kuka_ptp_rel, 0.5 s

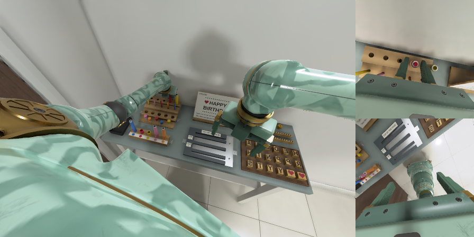R joints 100 9 -97 106 126 -99 126, 348 25 1130, 0 0 -100, 0 -100 0, 110. L joints 35 33 -21 60 46 -68 -138, 586 463 905, 47 18 -87, 36 -93 0, 31. Torso joints 457. Base. Camera 93 44 1488, 50 36 -79, 59 -81 0

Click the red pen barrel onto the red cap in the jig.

R: PTP_REL {A1 0.02, A2 0.01, A3 0.00, A4 0.05, A5 0.00, A6 0.01, A7 0.03}
L: PTP_REL {A1 -0.13, A2 0.43, A3 0.27, A4 1.45, A5 0.60, A6 -1.54, A7 0.76}
L: GRIP(0.0)
